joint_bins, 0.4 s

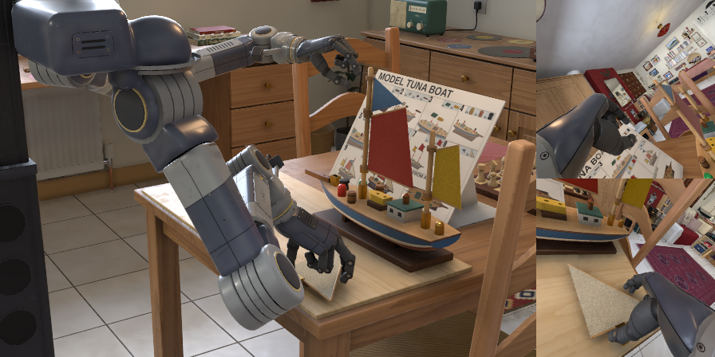R joints 69 40 -117 123 -3 -97 103, 390 -177 37, 14 15 -98, 72 -69 0, 81, tips 15 -1 125, 24 95 126, 6 95 125, -10 40 66, -21 39 59. L joints 34 70 -55 53 131 -59 -73, 673 109 310, 32 -69 -65, -27 58 -76, 10, tips 15 -29 125, 15 -65 125, 7 -43 74, -9 -41 66, -21 -39 59. Torso joints 522. Base. Camera -359 -1230 651, 50 81 -32, 85 -52 -1

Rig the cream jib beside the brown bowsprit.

131 128 122 125 126 133 131 204 128 131 127 128 126 128 128 126 128 128 128 128 128 128 128 128 128 128 128 128 128 128 28 128 128 128 128 128 128 128 128 128 128 128 128 128 128 128 128 128 128 128
